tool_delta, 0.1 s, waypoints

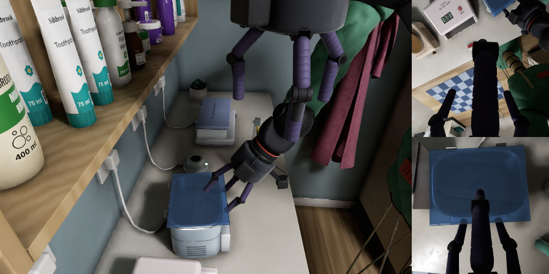R 25 469 468, -57 82 -1, -43 -29 86, 62. L 84 146 274, 0 100 0, 11 0 99, 102. Camera 587, -1 55 84, 100 2 0

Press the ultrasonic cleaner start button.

R497499496499501500500 L500500500500500500500
